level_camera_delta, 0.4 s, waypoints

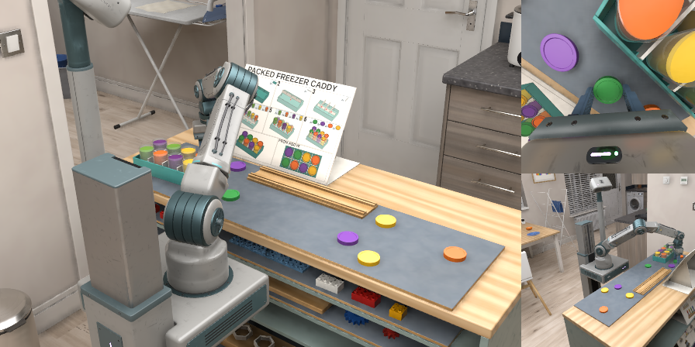R -172 886 1920, 1 100 -1, -98 1 -18, 53. Base. Camera 910, -1 44 90, 100 2 0

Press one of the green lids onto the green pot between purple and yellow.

R500481500500500500486 B500500500
